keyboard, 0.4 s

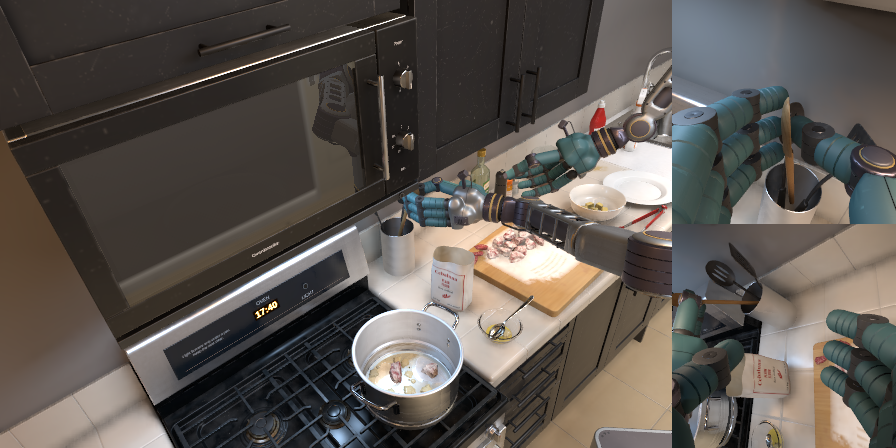R 496 830 1343, -82 52 23, 56 66 51, 91, tips 0 -61 232, 37 58 234, 0 58 234, -37 58 234. L 142 811 1274, -86 6 51, 49 -18 85, 0, tips 0 16 231, 37 -7 233, 0 -11 235, -37 -11 235. Camera 1164, -7 57 82, 99 11 0

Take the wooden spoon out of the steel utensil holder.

R> a1 f1 s2 k1 e1 j1 x4 thumb 0 2 0 index 0 -2 0 middle 0 -2 0 ring 0 -2 0 L> d41 r48 s52 i7 e3 j8
